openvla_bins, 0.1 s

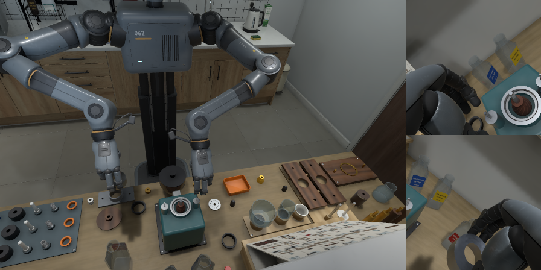R -278 139 736, -8 74 67, 26 66 -70, 51, tips 17 13 123, 27 80 124, 6 80 125, -13 42 56. L -21 171 792, -8 73 68, -26 -67 69, 35, tips 17 -21 123, 26 -72 124, 6 -73 124, -13 -40 66. Base. Camera 915, 8 -73 -68

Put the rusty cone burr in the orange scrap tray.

123 127 127 128 128 128 97 128 128 128 128 128 128 128 128 128 128 128 128 116 135 124 128 128 128 93 128 128 128 128 128 128 128 128 128 128 128 128 128 128 128
